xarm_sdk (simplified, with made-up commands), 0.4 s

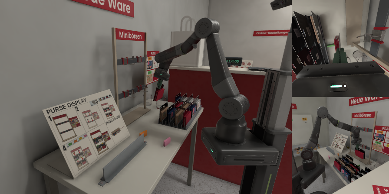R 412 -442 227, 20 -12 -97, 84 -48 23, 1. Base. Camera 534 813 524, -2 -96 -29, -100 2 1
arm.set_servo_cartesian([412.0, -442.1, 227.5, 166.6, 0.0, 60.1])
arm.set_gripper_position(8)
base.move(0.0, 0.0, 0.0)

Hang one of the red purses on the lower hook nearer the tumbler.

arm.set_servo_cartesian([483.7, -419.7, 204.2, 161.5, 0.2, 60.1])
arm.set_gripper_position(0)
